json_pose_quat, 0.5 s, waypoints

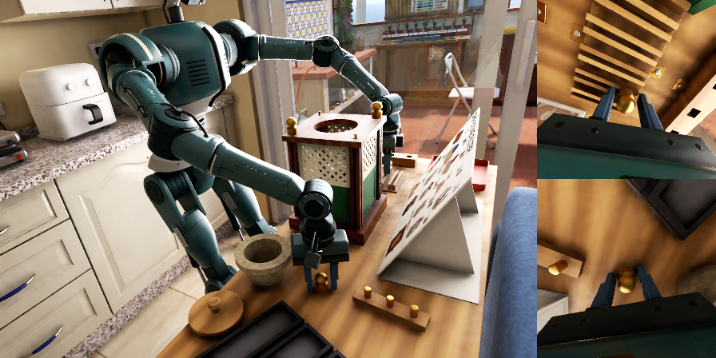R 573 -286 9, -1 1 -100, -86 -51 0, 40. L 565 274 35, 0 -1 -100, -18 98 -1, 40. Base. Camera 826 -792 536, -52 74 -43, 85 52 -12
{"right": {"position": [0.573, -0.286, 0.009], "rotation": [0.002, -0.868, 0.496, 0.004], "gripper": 0.040}, "left": {"position": [0.565, 0.274, 0.035], "rotation": [0.002, -0.091, 0.996, -0.004], "gripper": 0.040}, "base": [0.000, 0.000, 0.000]}

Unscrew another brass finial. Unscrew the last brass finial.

{"right": {"position": [0.568, -0.282, 0.094], "rotation": [0.003, -0.788, 0.616, 0.003]}, "left": {"position": [0.566, 0.271, 0.118], "rotation": [0.002, 0.049, 0.999, -0.004]}}
